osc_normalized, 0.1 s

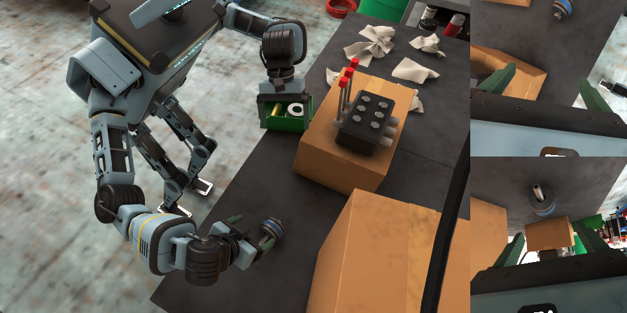R 608 -365 128, 16 76 -63, -98 18 -4, 90. L 550 -87 231, 33 -30 -90, -94 -19 -29, 110. Camera 733 -675 870, -30 52 -80, 87 50 0

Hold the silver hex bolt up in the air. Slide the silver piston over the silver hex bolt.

[-0.004, -0.002, 0.010, 0.000, 0.000, 0.000, -0.64, 0.000, 0.000, 0.000, 0.000, 0.000, 0.000, -0.99]
